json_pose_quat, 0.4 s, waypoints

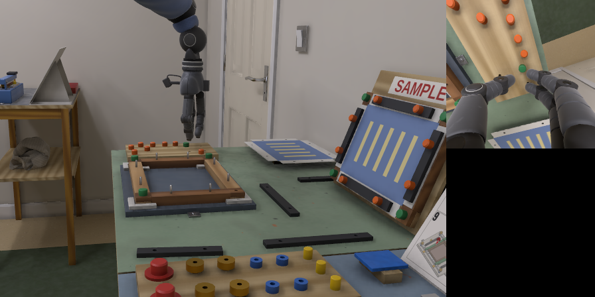R 810 282 67, 0 0 -100, 19 98 0, 20, tips 0 -22 177, 15 21 178, -15 21 178. Base. Camera 868 -1082 339, 3 97 -23, 100 -2 3
{"arm": {"position": [0.810, 0.282, 0.067], "rotation": [0.001, -0.096, -0.995, 0.000], "gripper": 0.020, "thumb": [0.000, -0.022, 0.177], "index": [0.015, 0.021, 0.178], "middle": [-0.015, 0.021, 0.178]}, "base": [0.000, 0.000, 0.000]}

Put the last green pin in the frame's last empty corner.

{"arm": {"position": [0.793, 0.284, 0.057], "gripper": 0.021}}
